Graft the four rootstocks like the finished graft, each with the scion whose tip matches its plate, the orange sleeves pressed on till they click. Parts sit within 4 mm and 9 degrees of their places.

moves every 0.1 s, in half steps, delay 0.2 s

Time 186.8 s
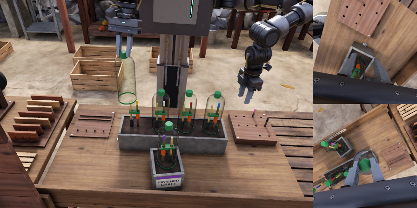C539 R475605452490594467405501531026e432520503 L600660455500600500521500402042e650567478

R508518504
R502514500
hold
hold
hold
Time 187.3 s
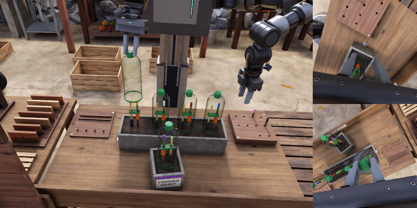C539 R479609455490594468405500531026e435520502 L600660455500600500521500402042e650567478

hold
R500502500
R500510500
R502524502
R502546502
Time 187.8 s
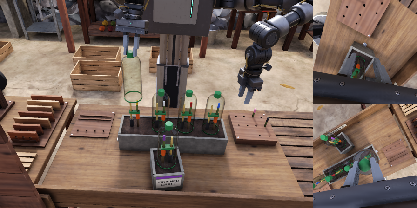C539 R479609455490594467405500531026e435520501 L600660455500600500521500402042e650567478

R502564502
R502578500
R502586500e512550460
R500590500e514554460
R500588502
